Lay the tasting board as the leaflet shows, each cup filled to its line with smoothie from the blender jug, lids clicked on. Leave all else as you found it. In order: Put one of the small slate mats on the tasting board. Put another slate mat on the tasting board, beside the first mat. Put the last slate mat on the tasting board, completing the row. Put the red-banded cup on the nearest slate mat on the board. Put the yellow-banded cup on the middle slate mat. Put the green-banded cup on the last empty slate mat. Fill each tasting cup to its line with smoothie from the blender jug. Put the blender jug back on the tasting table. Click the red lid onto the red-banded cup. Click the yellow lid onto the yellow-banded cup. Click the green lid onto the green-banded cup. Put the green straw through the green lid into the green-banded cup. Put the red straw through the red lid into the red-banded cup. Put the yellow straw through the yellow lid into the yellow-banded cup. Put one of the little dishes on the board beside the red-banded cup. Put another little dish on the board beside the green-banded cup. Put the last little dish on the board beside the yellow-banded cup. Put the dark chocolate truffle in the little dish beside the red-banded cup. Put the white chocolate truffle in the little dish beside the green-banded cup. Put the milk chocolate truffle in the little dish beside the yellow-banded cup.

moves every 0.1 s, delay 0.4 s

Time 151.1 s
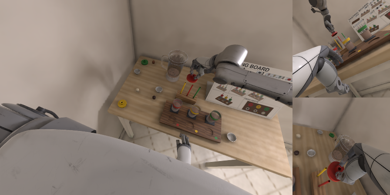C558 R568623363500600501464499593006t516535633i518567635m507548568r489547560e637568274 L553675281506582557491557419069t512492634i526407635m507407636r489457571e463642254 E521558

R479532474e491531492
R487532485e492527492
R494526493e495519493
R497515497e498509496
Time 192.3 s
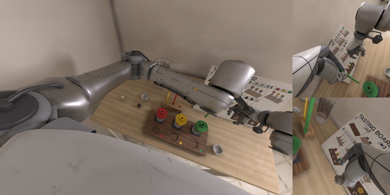C558 R618647310500600500483500599021t514525634i517576636m507547580r489543571e655553216 L581606311500600500414500449000t517461635i518441636m507452569r489455562e486583342 E521558

L492503483e503490503
L492503482e503492502
L492503484e504491502
L493503487e503492502
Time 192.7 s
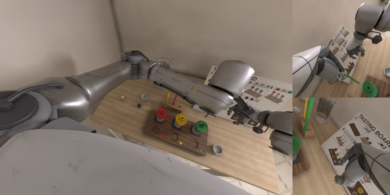C558 R618647310500600500483500599021t514525634i517576636m507547580r489543571e656553216 L581606310500600499414500449000t517461635i518441636m507452569r489455562e486582342 E521558

L496502492e503496500
hold
L498499499
hold
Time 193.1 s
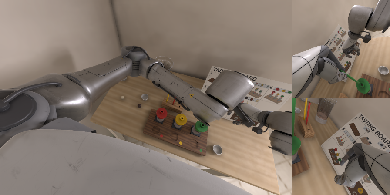C558 R618647310500600500483500599021t514525634i517576636m507547580r489543571e656553216 L578608303501600500414500449000t517461635i518441636m507452569r489455562e487578344 E521558

hold
L498500499
L498501499
L498502500
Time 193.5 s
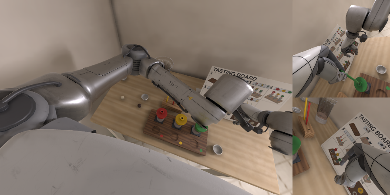C558 R618647310500600500483500599021t514525634i517576636m507547580r489543571e656553216 L578609301500600500414500449000t517461635i518441636m507452569r489455562e488577344 E521558

L498503500
L498504499
L499504499
L499505499
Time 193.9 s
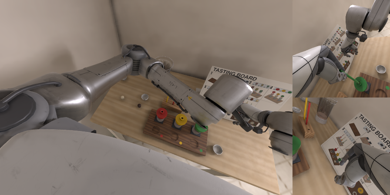C558 R618647310500600500483500599021t514525634i517576636m507547580r489543571e656553216 L578609301500600499414500449000t517461635i518441636m507452569r489455562e487578344 E521558

L498507499
L498513499
L498519499
L498526499
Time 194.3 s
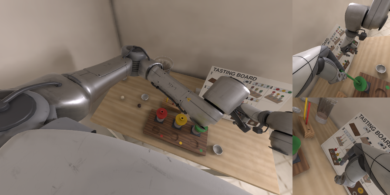C558 R618647310500600500483500599021t514525634i517576636m507547580r489543571e656553216 L577611301500600499414500449000t517461635i518441636m507452569r489455562e487579344 E521558

L498531499e494514496
L497533499
L498531499
L498526499
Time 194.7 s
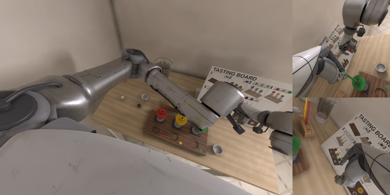C558 R618647310500600500483500599021t514525634i517576636m507547580r489543571e656553216 L577617301500600499414500449000t517461635i518441636m507452569r489455562e486582343 E521558

L498520499
L498510499
L498503499
hold
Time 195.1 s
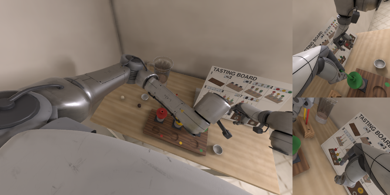C558 R618646310500600500483500599021t514525634i517576636m507547580r489543571e656553216 L577630301500600499414500449000t517461635i518441636m507452569r489455562e483589341 E521558

hold
Lt502493498i501507497
Lt500498499i500502499
Lt500501500i500499500
